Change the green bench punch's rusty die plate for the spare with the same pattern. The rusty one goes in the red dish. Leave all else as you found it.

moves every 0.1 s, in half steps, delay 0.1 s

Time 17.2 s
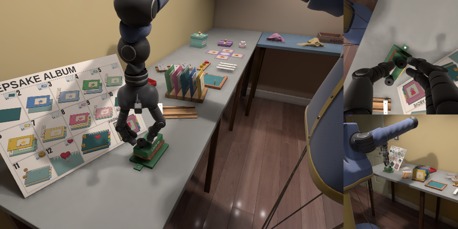C533 R477603380500600500400500492029t500474677i515525678m485525678e516478472

R501506497t500505500
Rt500504500i500496500m500496500
Rt500503499i500499500m500499500
Rt500511496i500493498m500493498
Rt500518492i500488495m500487495
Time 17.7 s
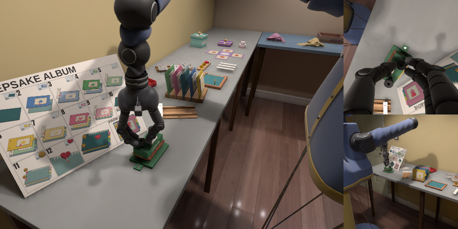C533 R477605380500600500400500492019t500479677i515520678m485520678e516480472

Rt500518492i500488495m500487495
Ri500489496
R499498498500496500500t500512496i500493498m500491497
R499498498500472500500t500508497i500496499m500494498e501490497
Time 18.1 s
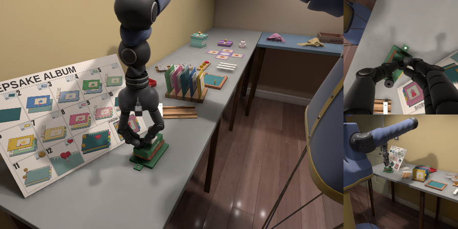C533 R477605380500600500400500492012t500482675i515517676m485518677e516480472

R499498498500444500500t500504499i500499500m500497499
R499498498500420500500t500502499i500500501m500499500
R500498500500406500500e503476494
R500498500500400500500
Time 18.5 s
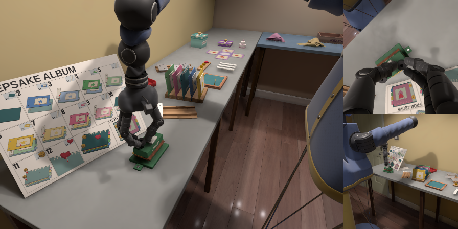C533 R477605380500600500413500451015t500481676i515518677m485519677e516477471

R499498498500400500500t500504499e503466485
R497498499500402500500i500499499
R499498498500400500500
R499498498500400500500e502476487
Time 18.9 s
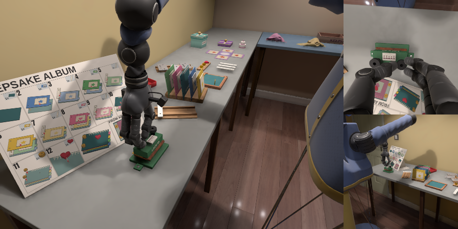C533 R476605380500600500467500406015t500481676i515518677m485519677e517470468

R498498496499398498500e502468483
R498498496499400498500
R498498496500398500500e503470480
R500500496500398500500
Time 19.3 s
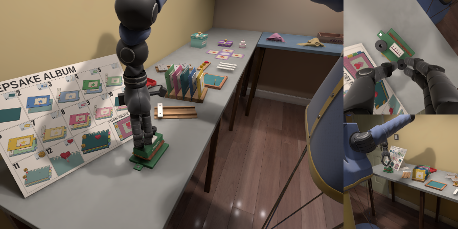C533 R476604380501600500530500405015t500481676i515518677m485519677e517463464

R500498496500396500500e503468476
R500498496500396500500
R500498496500396500500e503466471
R502500495499396498500
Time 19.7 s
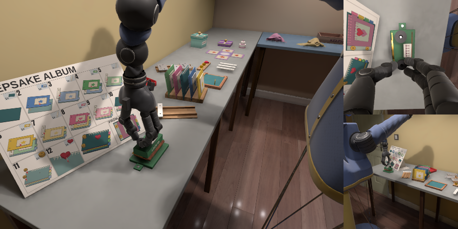C533 R476605380500600500591500458015t500481676i515518677m485519677e518456458

R502498495499394498500e503470473
R502498495500396500500
R503498496500396500500e503468469
R503498496499396498500
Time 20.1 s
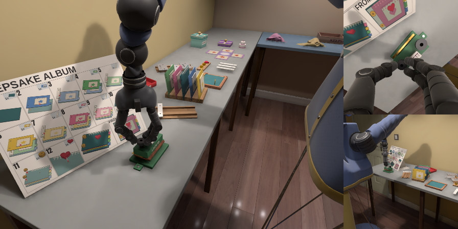C533 R475604380500600501597500523015t500481676i515518677m485519677e519449452

R503498496499394498500e505470468
R503500496500396500500
R504498498500396500500e506470465
R504498498499396498500
